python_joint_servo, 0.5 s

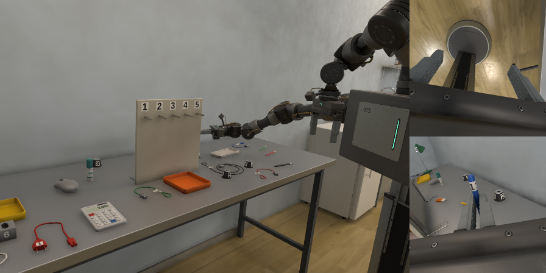R joints 46 77 -85 56 37 21 -79, 598 -744 149, 100 6 -7, 6 -100 0, 8. L joints 135 -3 -92 116 -62 38 -141, 315 -39 305, 0 0 -100, 0 -100 0, 110. Torso joints 739. Base. Camera 930 842 503, -22 -95 -23, -98 21 7
right.servo_j([0.808, 1.337, -1.485, 0.977, 0.653, 0.360, -1.373])
right.gripper.move(0.008)
left.servo_j([2.363, -0.055, -1.600, 2.033, -1.084, 0.656, -2.467])
left.gripper.move(0.110)
torso.move(0.739)
base.move(0.000, 0.000, 0.000)

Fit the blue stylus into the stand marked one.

right.servo_j([0.741, 1.272, -1.467, 0.882, 0.716, 0.378, -1.344])
right.gripper.move(0.000)
left.servo_j([2.364, -0.055, -1.599, 2.034, -1.084, 0.656, -2.467])
